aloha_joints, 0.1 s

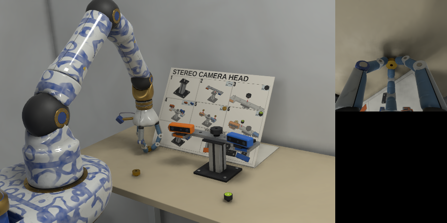R joints -7 45 7 99 -8 36 3, 532 102 18, 0 0 -100, 97 26 0, 20, tips 0 -17 146, 16 10 146, -16 9 146. Torso joints 536. Base. Camera -533 -855 603, 74 60 -30, 61 -79 -7
[-0.121, 0.784, 0.120, 1.734, -0.139, 0.629, 0.054, 0.14, 0.000, -0.017, 0.146, 0.016, 0.010, 0.146, -0.016, 0.009, 0.146, 0.536, 0.000, 0.000, 0.000]

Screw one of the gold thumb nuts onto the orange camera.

[-0.121, 0.784, 0.120, 1.734, -0.139, 0.629, 0.054, 0.04, 0.000, -0.011, 0.143, 0.010, 0.006, 0.143, -0.010, 0.005, 0.143, 0.536, 0.000, 0.000, 0.000]
